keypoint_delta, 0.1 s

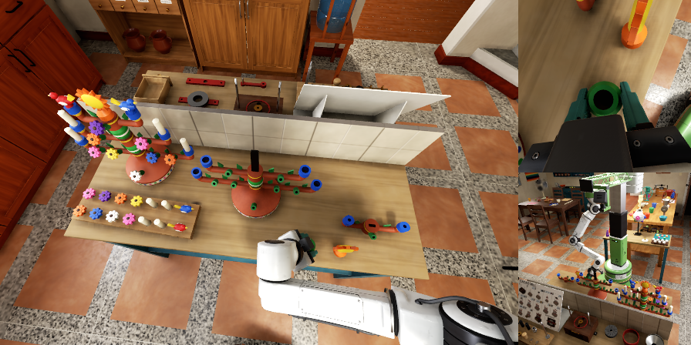R 149 698 103, 52 82 24, 42 0 -91, 44. Base. Head 20 63. Camera 721, 0 89 45, 100 0 0

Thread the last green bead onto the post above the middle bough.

R499496500505501490495501511
